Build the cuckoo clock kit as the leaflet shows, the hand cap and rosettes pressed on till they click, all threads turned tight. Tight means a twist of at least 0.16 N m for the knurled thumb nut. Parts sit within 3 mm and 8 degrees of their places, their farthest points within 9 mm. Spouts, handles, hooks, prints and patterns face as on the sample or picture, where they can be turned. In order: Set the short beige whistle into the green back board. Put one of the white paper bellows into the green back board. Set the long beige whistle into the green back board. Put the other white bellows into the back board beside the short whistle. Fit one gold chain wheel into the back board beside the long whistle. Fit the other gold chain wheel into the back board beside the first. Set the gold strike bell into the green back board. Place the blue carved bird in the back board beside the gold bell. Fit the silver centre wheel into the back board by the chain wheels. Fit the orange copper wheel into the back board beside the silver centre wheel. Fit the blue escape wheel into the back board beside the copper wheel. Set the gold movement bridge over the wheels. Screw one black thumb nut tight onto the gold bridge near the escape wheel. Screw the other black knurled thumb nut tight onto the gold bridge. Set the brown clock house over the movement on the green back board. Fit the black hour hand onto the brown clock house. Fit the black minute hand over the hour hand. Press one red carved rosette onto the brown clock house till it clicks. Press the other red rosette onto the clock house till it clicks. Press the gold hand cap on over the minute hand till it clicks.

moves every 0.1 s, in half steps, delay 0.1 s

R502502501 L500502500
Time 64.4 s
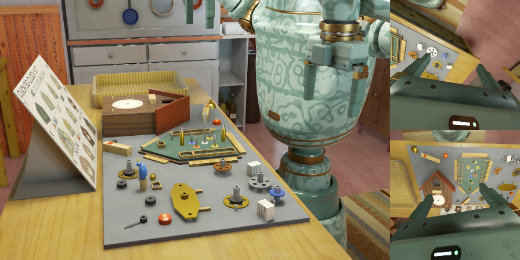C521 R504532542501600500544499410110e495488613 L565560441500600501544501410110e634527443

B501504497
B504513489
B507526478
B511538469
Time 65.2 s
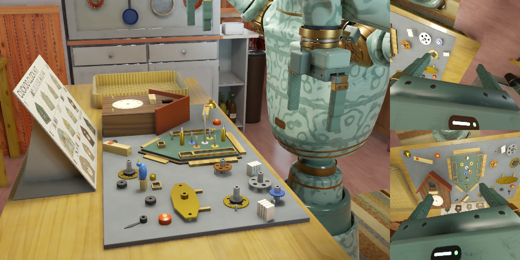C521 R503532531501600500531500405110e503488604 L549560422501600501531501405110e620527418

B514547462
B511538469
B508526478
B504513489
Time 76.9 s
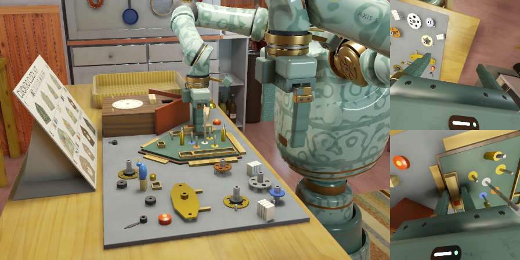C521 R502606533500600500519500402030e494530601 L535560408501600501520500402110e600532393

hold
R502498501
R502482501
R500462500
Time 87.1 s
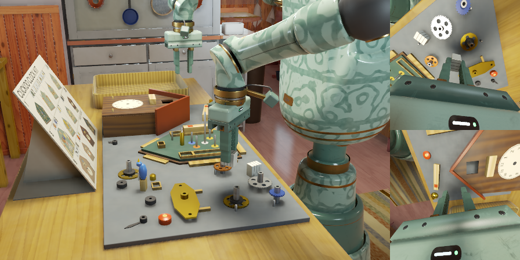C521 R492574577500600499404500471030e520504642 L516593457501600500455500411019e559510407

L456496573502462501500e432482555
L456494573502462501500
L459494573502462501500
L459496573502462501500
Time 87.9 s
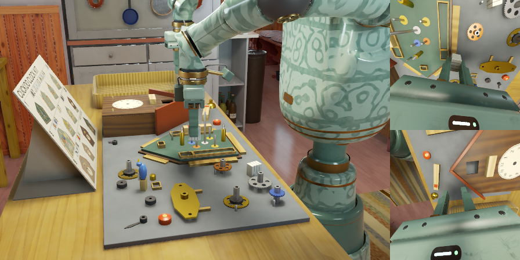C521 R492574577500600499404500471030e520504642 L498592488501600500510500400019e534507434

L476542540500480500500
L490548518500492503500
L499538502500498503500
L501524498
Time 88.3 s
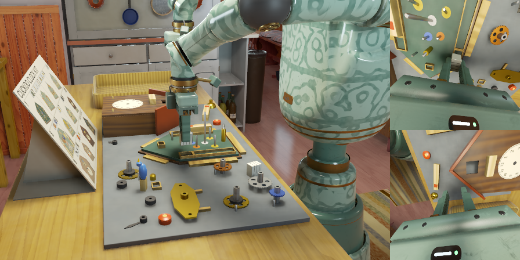C521 R492574577500600499404500471030e520504642 L494599494500600500519500402019e531511441

hold
hold
hold
L501502498
hold
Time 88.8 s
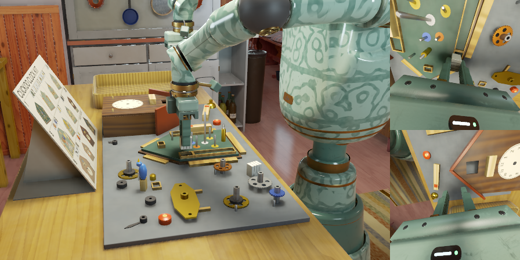C521 R492574577500600499404500471030e520504642 L494601494500600500519500402019e531513441

hold
hold
L501506496
L501510493501502498500
L502516491
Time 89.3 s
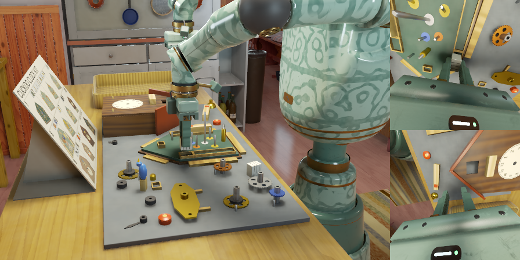C521 R492574577500600499404500471030e520504642 L494602493500600500519500402019e531514440

L502518494501502498500
L501518496
L498516499
L500516500
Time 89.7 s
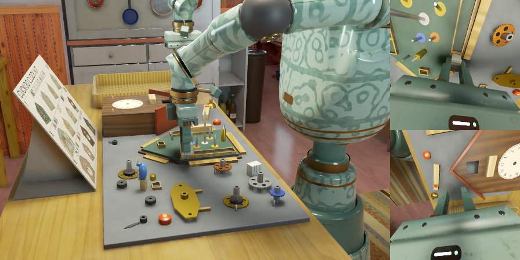C521 R492574577500600499404500471030e520504642 L494605492501600501518501402019e531516440

L502518501
L501516498
L501514498
hold
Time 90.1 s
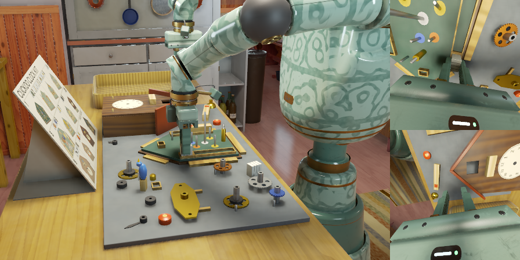C521 R492574577500600499404500471030e520504642 L494606492501600501518501402019e531517440

hold
L501508498
L501504498498500499510
hold
L500502500
L502500501
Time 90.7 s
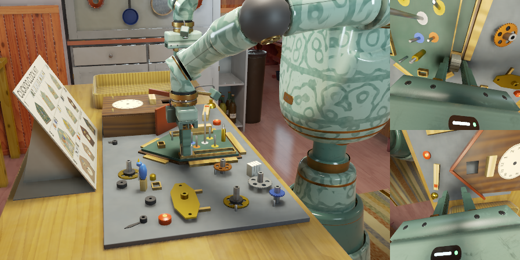C521 R492574577500600499404500471030e520504642 L494607492502600500518500402029e531517441

R504502501 L502496501
R514514502500508500500 L502482501
R526528504500516500504 L501462498
R542542507500524500500 L506438490
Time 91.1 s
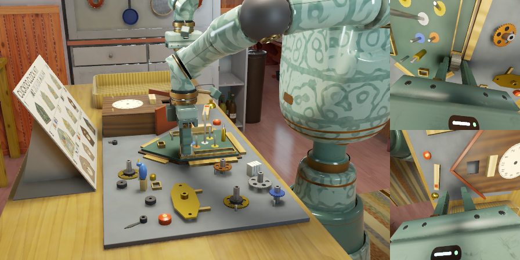C521 R494576577500600499403500475030e520505643 L494604492502600500518500402029e531514440

R553550508500532500504 L514424478
R560556509500536500500 L526430457
R559558508500534500500 L537446435500500500500
R547560506500528500500 L543460421
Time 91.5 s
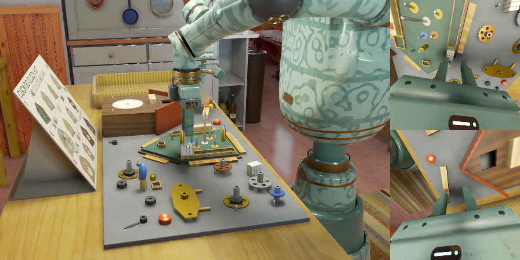C521 R505586579500600500400500498036e523512646 L498589486501600501518500402029e538504429

R534558503500522500500 L546466418500500500500
R521546503 L547468417
R507532501500504500503 L547468420497500500500
R502522501 L547468420
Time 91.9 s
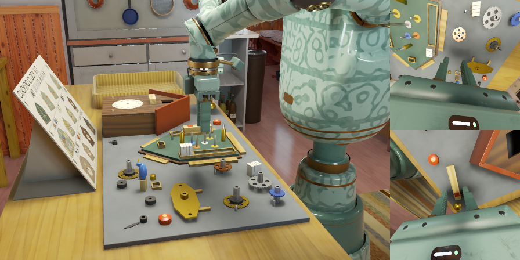C521 R511596580500600500401500511036e523516646 L506582471500600501518501402029e548500417

R500516500 L543470424
L533476439
L525484458
R500502500 L514494478
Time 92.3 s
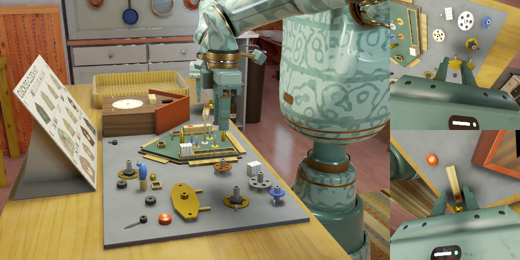C521 R511599580500600500401500511039e523518645 L516574455500600500518500402029e565498405

hold
hold
hold
R502518501
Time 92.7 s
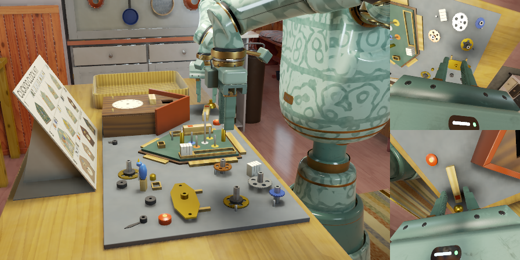C521 R511599580500600500401500511039e523518645 L517574453500600500518500402029e566497405

R499534502
R499540502
R500538500
R503530500
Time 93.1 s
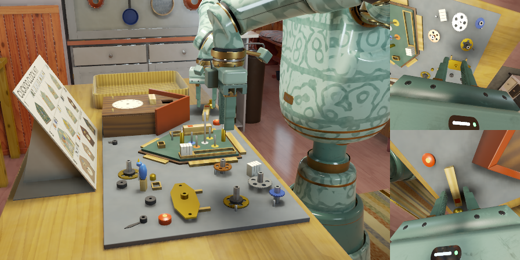C521 R510606580500600501401500511039e522522644 L517574453500600500518500402029e566497405

R501518498
R500510500
hold
hold
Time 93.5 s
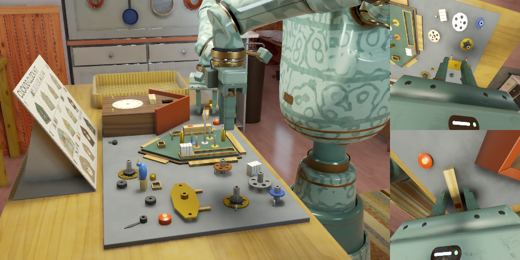C521 R510609580500600501401500511039e522523643 L517574453500600500518500402029e566497405

R502502501498500499461
hold
hold
hold
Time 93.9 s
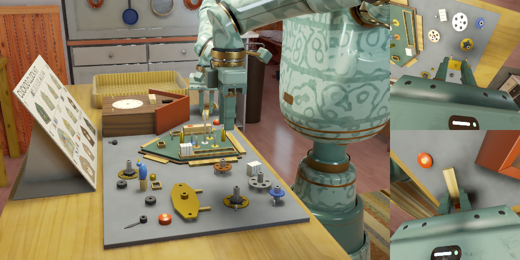C521 R510609580501600500401501512019e522523644 L517574453500600500518500402029e566497405

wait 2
R500478500
R500452497500498500500
R500434482502488501500
R503430463502478501500e474458478
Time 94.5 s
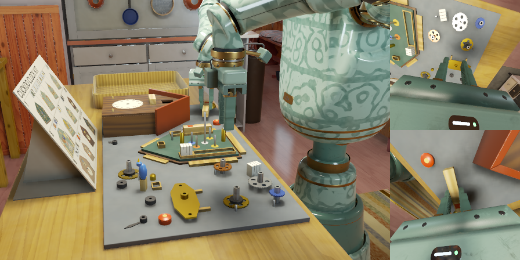C521 R510602580500600500400500510019e522519644 L517574453500600500518500402029e566497405

R501448449500468500500 Le503492500
R501472443500464500500
R501482440500462500500
R504488440498462499500
